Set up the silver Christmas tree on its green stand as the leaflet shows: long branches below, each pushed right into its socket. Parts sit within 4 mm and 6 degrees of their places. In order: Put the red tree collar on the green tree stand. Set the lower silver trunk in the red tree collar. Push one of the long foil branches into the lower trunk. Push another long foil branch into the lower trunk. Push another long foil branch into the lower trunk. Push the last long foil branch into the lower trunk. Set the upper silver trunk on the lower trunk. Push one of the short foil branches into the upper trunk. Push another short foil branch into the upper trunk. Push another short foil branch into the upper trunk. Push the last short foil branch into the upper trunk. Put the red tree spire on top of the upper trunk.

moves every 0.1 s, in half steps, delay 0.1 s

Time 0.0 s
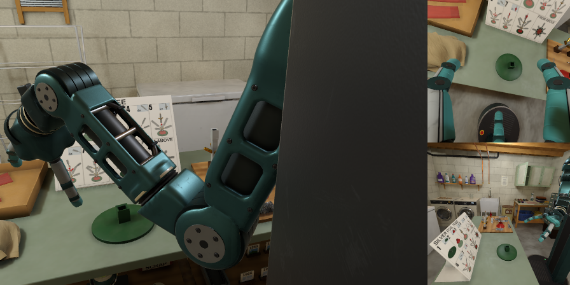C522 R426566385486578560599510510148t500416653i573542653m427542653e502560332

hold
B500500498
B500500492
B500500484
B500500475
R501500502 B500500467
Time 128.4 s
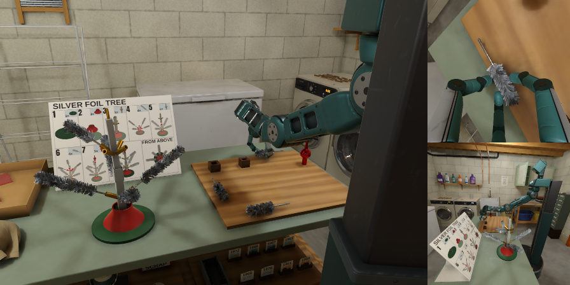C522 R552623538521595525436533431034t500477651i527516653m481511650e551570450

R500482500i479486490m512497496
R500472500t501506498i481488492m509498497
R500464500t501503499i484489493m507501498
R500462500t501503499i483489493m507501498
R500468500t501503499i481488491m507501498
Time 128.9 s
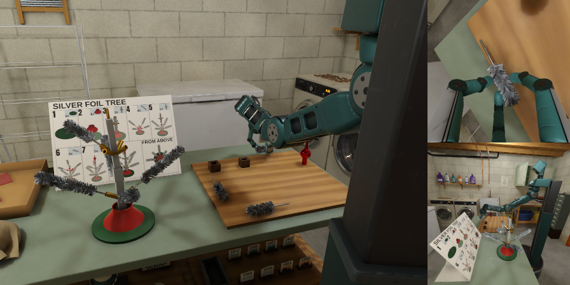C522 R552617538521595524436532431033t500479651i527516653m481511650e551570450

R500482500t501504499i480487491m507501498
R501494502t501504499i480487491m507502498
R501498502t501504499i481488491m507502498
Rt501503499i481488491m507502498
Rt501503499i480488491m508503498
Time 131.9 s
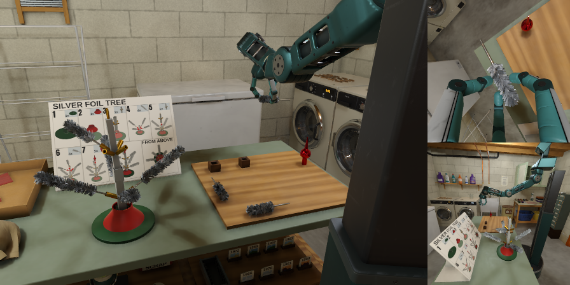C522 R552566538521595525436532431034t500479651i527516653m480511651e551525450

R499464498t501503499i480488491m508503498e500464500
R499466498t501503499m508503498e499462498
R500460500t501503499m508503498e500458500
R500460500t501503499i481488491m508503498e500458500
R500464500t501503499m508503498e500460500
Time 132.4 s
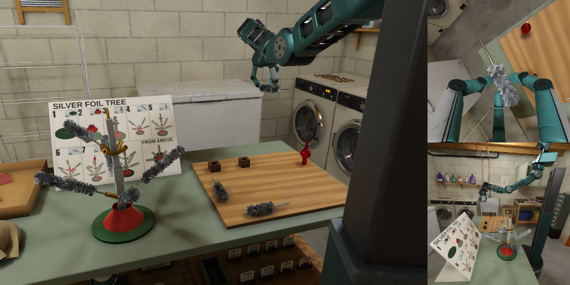C522 R552555538521595525436532431034t500479651i527516653m480511651e551515450

R500474500t501503499i480488491m508503498e500466500
R500486500t501503499m508503498e500478500
Rt501503499m508503498
R500498500t501503499i481488491m508503498
Rt501503499m508503498
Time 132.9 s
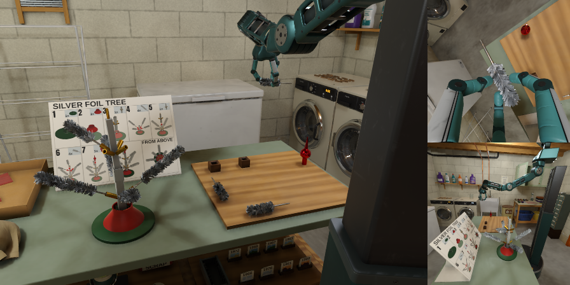C522 R552551538521595524436532431034t500479651i527516653m480511651e551507450

Rt501503499m508503498
Rt501503499m508503498
R497500499501500502500t501503499m508503498
R490508494505504511500t501503499m508503498
R477522485512510523500t501503499m508503498
R459540476519520542500t501503499m508503498
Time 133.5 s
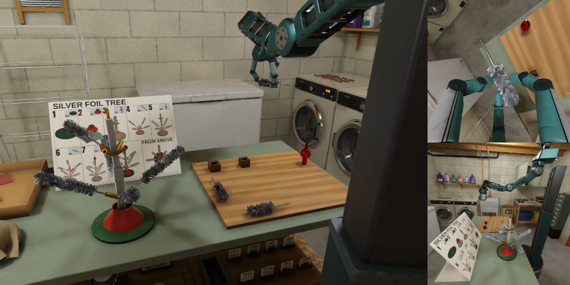C522 R550552537516595527432531433034t500479651i527516653m480511651e551509449

R443556466522526558500t501503499m508503498
R436566461522528567500t501503499m508503498
R431572456521530572500t501503499m508503498
R428568455515530575500t501503499m508503498
R427560452508532574500t501503499m508503498
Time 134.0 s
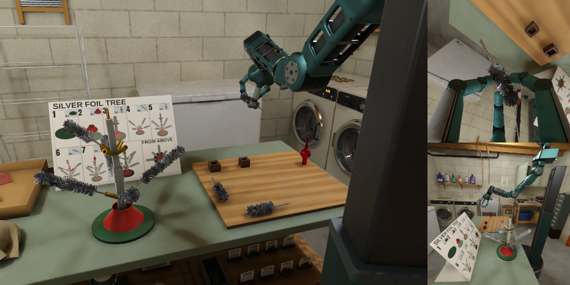C522 R532569528472584546410494456034t500479651i527516653m480511651e556527435

R425542444496536567500t501504499i479488490m509503497
R421522432483542560500t501503499i480488491m508503498
R418502422471546553500t501504499m509503498
R418492416459548547500t501505498i478487489m511502497
R419486415455550545500t501506497i476486487m513501495
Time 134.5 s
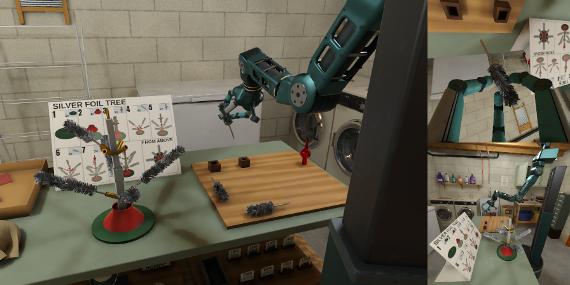C522 R510575510448567553420441497033t500479651i527516653m480511650e556537421

R418484413453550544500t501507497m514501495
R418484412453550544500t501507497i477487488m514501495
R418482413453550544500t501506498m513502496
R418484412453550544500t501506498m513502496
R418484412452550542500t501506498m513503496
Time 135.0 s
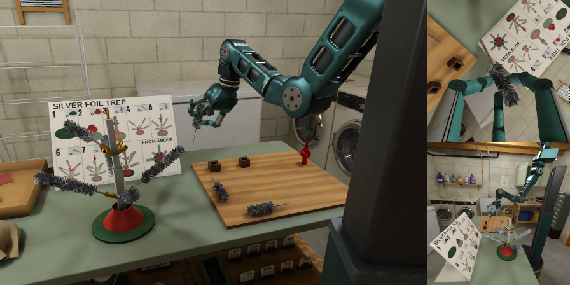C522 R488571486446568550462427557033t500479651i527515652m481511650e551538416

R423482413450550539500t501506498m513503496
R433480415449550532500t501506498m513503496
R451478420446550522500t501506498m513503496
R466476423443550511500t501506497m513503496
R481474427442552500500t501506497m513503496
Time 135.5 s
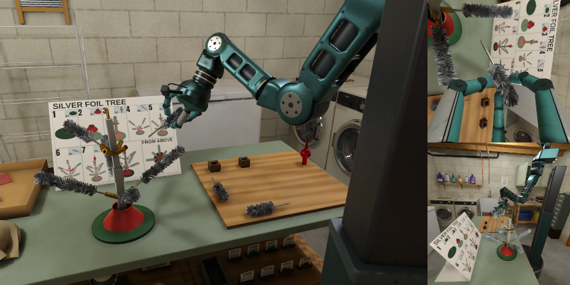C522 R472567462450575542515460590033t500479651i527515652m481511650e548539410

R491474428442552491500t501506497m513503496
R496476430445554485500t501506498m513503496
R498474429448558481500t501506498m513503496
R497474428451560478500t501506498m513503496
R497474428456560475500t501506498m513503496
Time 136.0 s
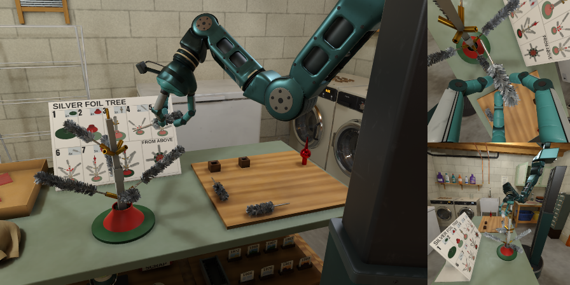C522 R470560441476596518560500580033t500479651i527515652m481511650e541537409

R497476428461562471500t501506497m513503496
R496476430465562466500t501506497m513503496
R495480433469560464500t501506497m513503496
R490484440476554465500t501506498m513503496
R485494456484542472500t501506498m513503496
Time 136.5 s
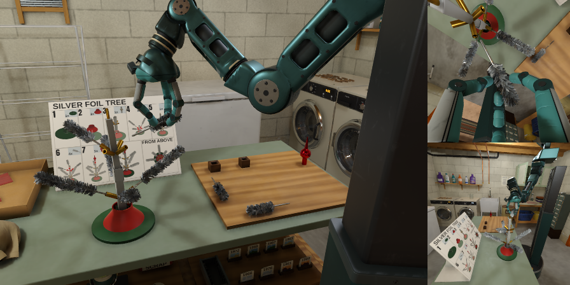C522 R470554422509599490594496535033t500479651i527515652m481511650e531532407

R480504474490528480500t501506498m513503496
R482510491496514491500t501504498i480488490m510503497
R485510501t501502499i483490493m507503499
R492506502500500500500t501502499m507503499
Rt501503499i481489491m508503498
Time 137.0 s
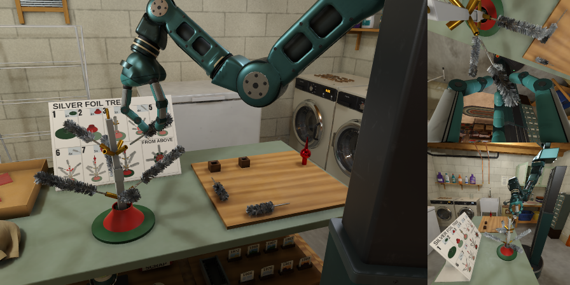C522 R466556417518596481597485518034t500479651i527516652m480511651e525528406

Rt501503499i479488490m508503498
Rt501503499i480488491m508503498
Rt501503499i481489491m508503498
R495504503t501503499m508503498
R490508503t501503499m508503498
R488508504t501503499m508503498
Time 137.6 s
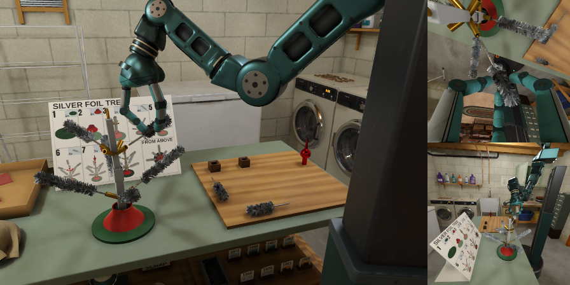C522 R465556417518596481597485518034t500479651i527515652m480511651e525528406

R490506503t501503499m508503498
R490506503t501503499m508503498
R490506503t501503499m508503498
R492506502t501503499m508503498
R492506502t501503499m508503498
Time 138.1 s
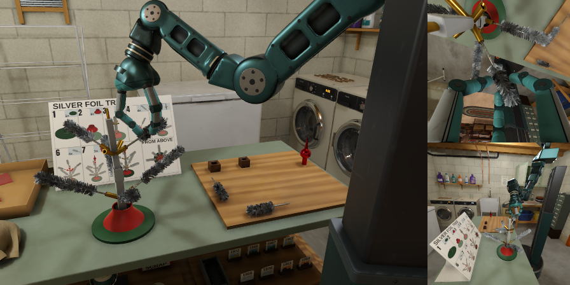C522 R462558418518596481597485519034t500479651i527515652m480511651e523527406

R490508503500502500500t501503499m508503498
R488508504t501503499m508503498
R488508504t501503499m508503498
R488508504t501503499m508503498
R488508504t501503499m508503498
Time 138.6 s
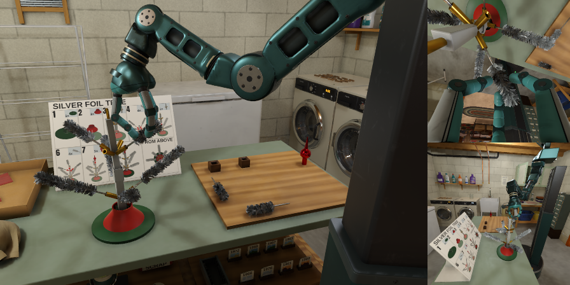C522 R459560419519596481597485518034t500479651i527515652m480511651e522525406

R490506503t501503499m508503498
R495504503t501503499m508503498
Rt501503499m508503497
Rt501503499m509503497
Rt501503499m509503497
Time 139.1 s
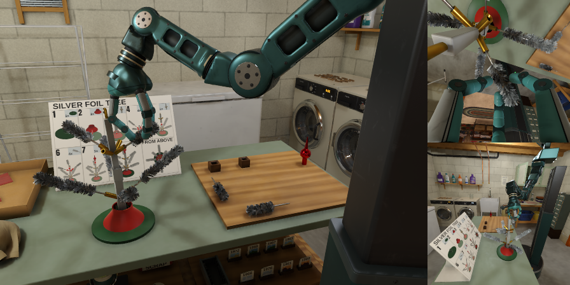C522 R458561419518596481597485518034t500479651i527515652m480512650e521524407

Rt501502500i486492495m505501499
R500500500t500501500i496498499m502501500
Rt500499500i501500500m499500500
Rt500498500i501500500m499501500
Rt500497500i501500500m498501500
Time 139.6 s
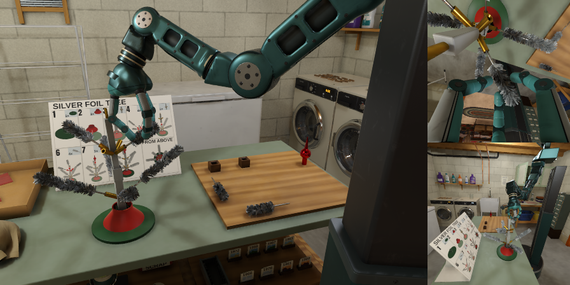C522 R458561419518596481597485518036t500478651i529517653m479512651e521524407

Rt500497500i501501499m498501500
R501496502t500490500i505503499m494504500
R503488501t500485501i509505500m488507501
R507478501t500481501i513507500m484509501
R515462499500498504500t500484501i511506500m486508501
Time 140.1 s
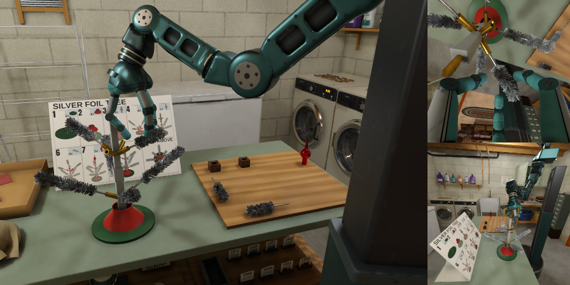C522 R458560419518596481597485518058t500464652i536521652m470517651e521524407

R528450497501496511500i506503500m490505501
R551448490503488523500i501501500
R572452486507480537500
R591470490512474546500
R597494498519470546500
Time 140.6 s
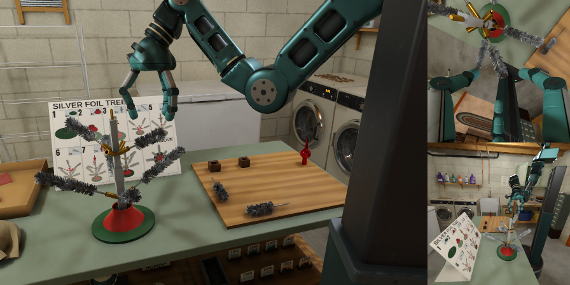C522 R470548418498599486596506528081t500452652i543525652m458524653e530532406

R587530517525468537500
R571560538531470522500
R556584554535472512500
R549594563537474506500
R550598564537472502500
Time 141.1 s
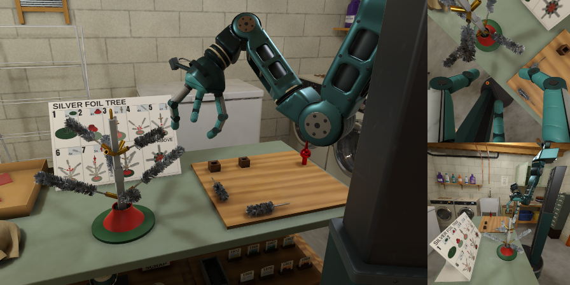C522 R490561427474596508580517557081t500452652i543525652m458524653e557546398

R550598564535468498500
R547600566528460493500
R540602567522454487500
R533602566517450485500
R531600563512450483500
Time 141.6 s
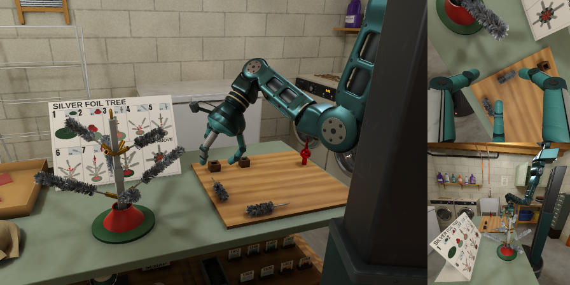C522 R502588446472593523554496584081t500452652i543525652m458524653e566548394

R527592554510456484500
R522582540507466487500
R516560523505478493500
R507536510503490496500
R501516502
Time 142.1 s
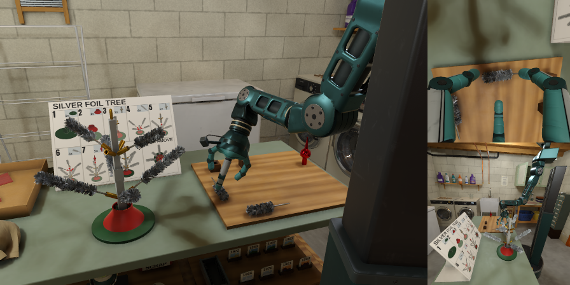C522 R508610457475595520524486596081t500452652i543525652m458524653e561545406

R500504500
R500500500
hold
R500504500t500503500i498499500m503499500
R495520503t500508500i493496500m507496500
R490538507503498501500t500512500i490494500m510494500
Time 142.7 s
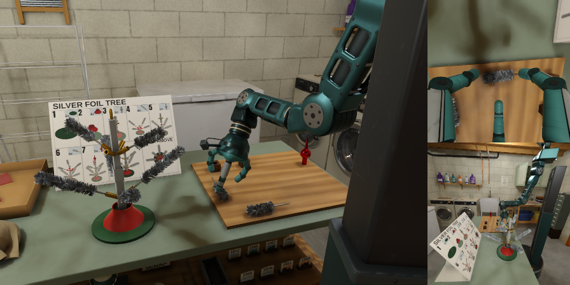C522 R508611457476595520524486596080t500452652i543525652m458524653e560544406

R487544511t500510500i490494500m509495500
R487542509t500504499i495497499m505497499
R490532507t500501500i499499500m502499500
R496520504t500501500i498499500m502499500
R499508503t500507499i491495498m509495498
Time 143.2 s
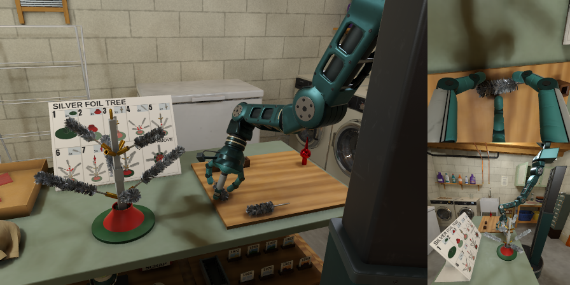C522 R505622459475595521523485596056t500464652i532519652m469518652e557542411

Rt500501500i499499500m501500500
Ri501500501
hold
Rt500502500i498499500m502499500
Rt500504500i496497500m504498500
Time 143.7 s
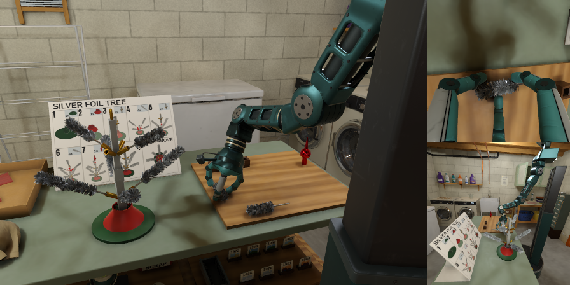C522 R505623459475594521523485596052t500466652i530517653m471517652e556541412

hold
Rt500504500i496498500m504498500
Rt500504500i496497500m504498500
Rt500499501i499499500m501500500
Rt500504499i492496497m508495497
Rt500510496i485492493m515491493
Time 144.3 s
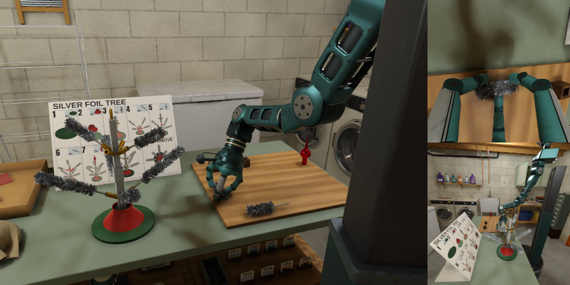C522 R505623459475594521523485596043t500470653i526515653m474515653e556541412

Rt500515494i481489491m520488490
Rt500513495i484491493
Rt500511496i487493494
Rt500509496i488494495m520488491
Ri488494495
R500500500i488495495m520488491
R500492500i488495495m520488491
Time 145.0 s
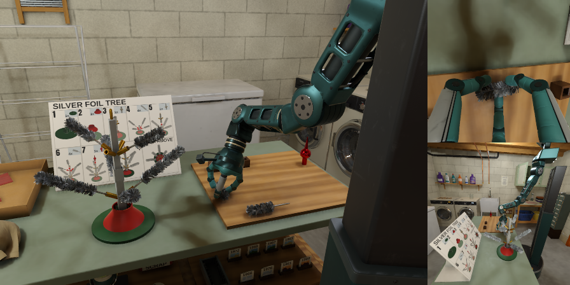C522 R505623459475594521523484596035t500475651i519511650m474515652e556542412

R500482500i488495495m520487491
R500470500i489496496m521487491
R500464500i490497495m521487490
R498464501i490498496m521487490
R500470500i490498496m521486490
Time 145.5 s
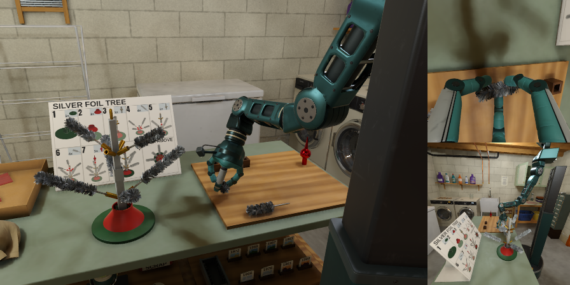C522 R505616459475594521523485596034t500476650i518510650m473516653e558543410

R500482500t499507497i490499496m521486490
Rt499507497i489499496m521486490
Rt499507497i489499496m521486490
Rt499507497i489500496m521486489
R499498498t499507497i490500496m521486489
R496484491498502501500t499507497i490501496m521485489
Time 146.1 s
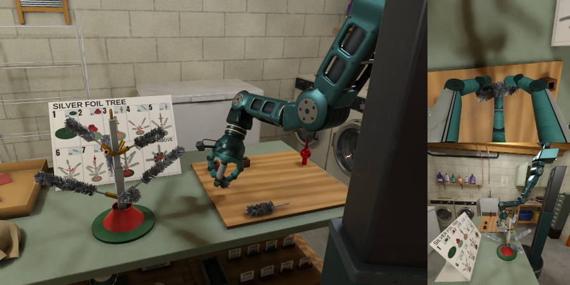C522 R505613459475594521523485596034t500476650i518510650m473516652e558543409

R488466481497506504500t499507497i490501496m521485489
R480440470497510508500t499507498i490501497m521485490
R473418455497512513500t499507497i490502497m521485489
R467402447496516513500t499507497i490502497m521485489
R465396444494516514500t499507497i491502497m521485489
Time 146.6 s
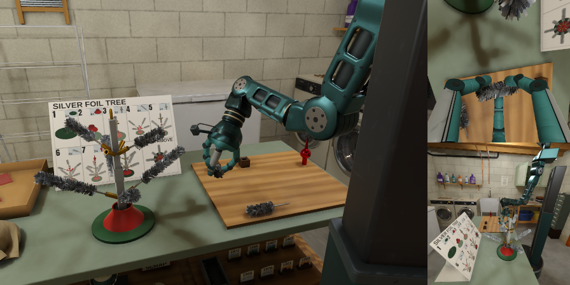C522 R500598451470593521532489594034t500476650i518511650m473515652e561545403

R465394444492516515500t499507497i491503497m521485489
R465394444492516515500t499507497i491503497m521485489
R462392443492516515500t499507497i491503498m521484489
R462396443492516515500t499507497i491504498m521484489
R456400444491516513500t499507497i490504498m521484489
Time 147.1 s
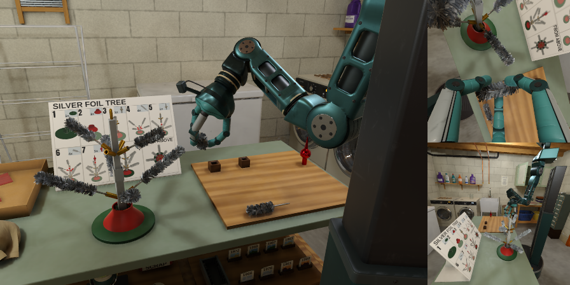C522 R490568436461590521547500588034t500476650i519511650m473515652e561547397

R449406443487516511500t499507497i490504498m521484489
R433418442485516505500t499507498i490504498m521484489
R419434442482516500500t499507498i490504498m521484489
R408446441479514495500t499507497i491504497m521484488
R402456442479514493500t499507497i491504498m521484489
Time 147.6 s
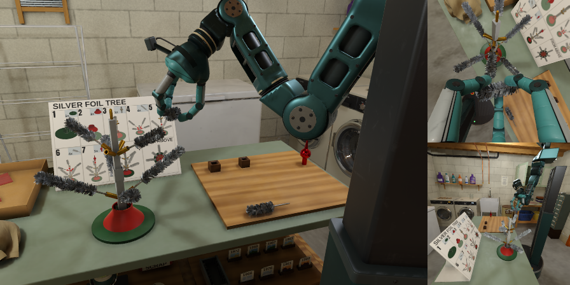C522 R472546420460590515560513579034t500476651i518511650m473515652e549543399

R401476440478512491500t499507497i491504498m521483489
R402496442477508489500t499507497i491504498m520483489
R401520445478506487500t499507497i490504498m520483489
R400538447478502487500t499507497i491504498m520483489
R402546453478500487500t499507497i491504498m520483489
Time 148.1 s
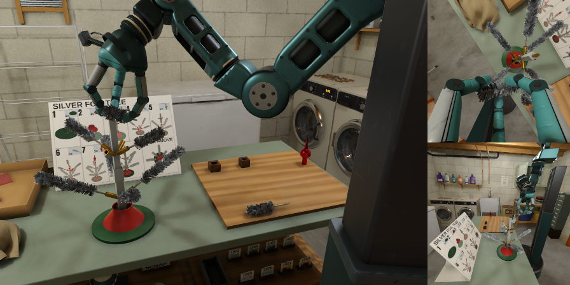C522 R446545403472596499569521570034t500476651i519511651m473515652e527532399

R410548460480500488500t499507497i491504498m520483489
R435546477484500490500t499507497i491504498m520483489
R461540497488502495500t499507497i491505498m520483489
R484528513t499507497i491505498m520483489
R499516516498500501500t499507497i491505498m520483489
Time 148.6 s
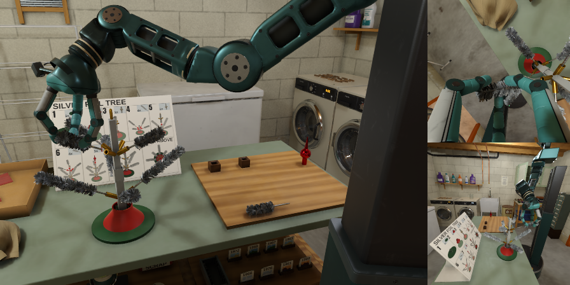C522 R428556395482597484571524566034t500476651i519511651m473515652e513519398

Rt499507497i491505497m520483488
R502502504t499507497i491505497m520483488
R501502502t499507497i491505498m520483489
Rt499507497i491505498m520483489
R501502502t499507497i491505498m520483489
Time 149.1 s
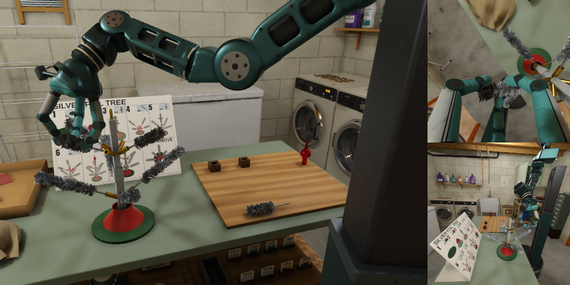C522 R428557397482597484571524566035t500476651i519511650m473515652e513519400

R502504508t499507497i491504498m520483489
R504506513t499507497i491504498m520483489
R504506513t499507497i491505498m520483489
R504508512t499507497i491505498m520483489
R503506510t499507497i491505498m520483489
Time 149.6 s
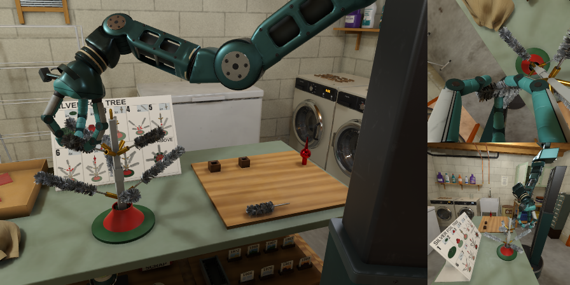C522 R428559399482597484571524566035t500476650i519511650m473515652e513519401

R503506510t499507497i491505498m520483489
R503506510t499507497i491505498m520483489
R504506509t499507497i491505498m520483489
R504506512t499508497i491505498m520483489
R504506512t499508497i491505498m520483489
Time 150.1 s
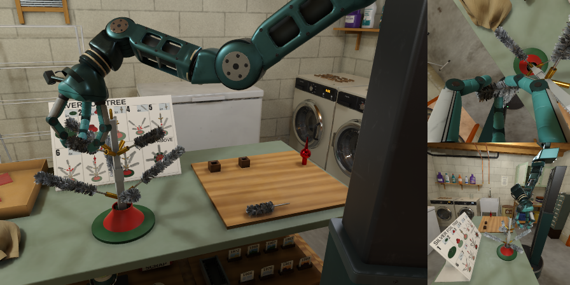C522 R429561402482597484571524566035t500476650i519511650m473515652e514519402

R504506512t499507497i491505498m520483489
R504506512t499507497i491505498m520483489
R504508512t499507497i491505498m520483489
R504506512t499508497i491505498m520483489
R504504507t499508497i491505498m520483489
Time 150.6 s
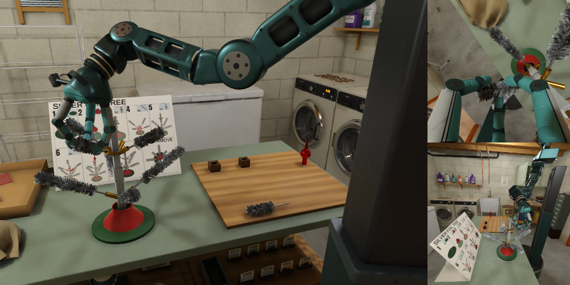C522 R430563405482597484571524566035t500476650i519511650m473515652e514519403

Rt499508497i491505498m520483489
Rt499508497i491505498m520482489
Rt499508497i491505498m520482489
Rt499506498i493503499m516487493
Rt500502499i498501500m505495498
R501500502t500499500i501500500m499500500
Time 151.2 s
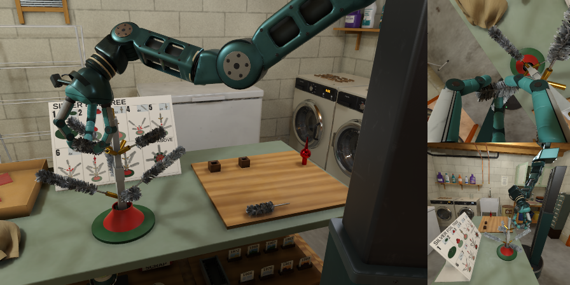C522 R430563406482597484571524566035t500475651i519511650m473515652e515519404

Rt500499500i502501500
Rt500498500m499500500
Rt500498500i503502501m499501500
R500498500t500493500i508504501m496502500
R501490497t500487501i514508502m490506500
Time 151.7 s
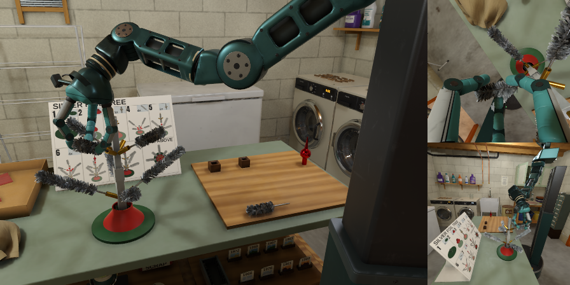C522 R430563406482597484571524566041t500472651i521512650m470517652e515519404

R501480493t500483501i517510502m487508500
R504468487504498503500t500486501i515509501
R511458481508494507500t500491500m495503500
R528464470517486516500t500496500
R545478460530478525500
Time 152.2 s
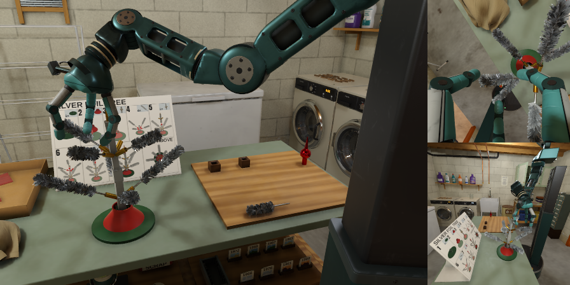C522 R432555403478597488568524569079t500452652i541524652m458524652e516521402

R563494448546470533500
R574504443556466537500
R579508438564464537500
R579512440569464535500
R577516452569466526500
